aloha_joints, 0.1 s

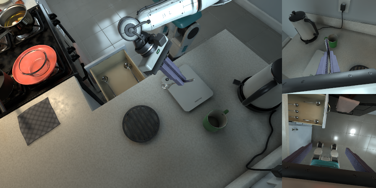R joints 135 10 -97 82 134 -97 72, 373 3 447, 0 0 -100, 0 -100 0, 128. L joints 135 50 -139 73 85 -115 124, 416 584 384, -35 59 -73, 86 51 0, 9. Torso joints 371. Camera 625 774 921, -10 -39 -92, -84 52 -13
[2.363, 0.873, -2.427, 1.282, 1.475, -2.010, 2.160, 0.07, 2.364, 0.170, -1.699, 1.432, 2.342, -1.698, 1.261, 1.00, 0.371]

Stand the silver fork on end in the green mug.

[2.391, 0.912, -2.506, 1.250, 1.361, -2.005, 2.080, 0.00, 2.364, 0.170, -1.699, 1.431, 2.342, -1.699, 1.261, 1.00, 0.371]
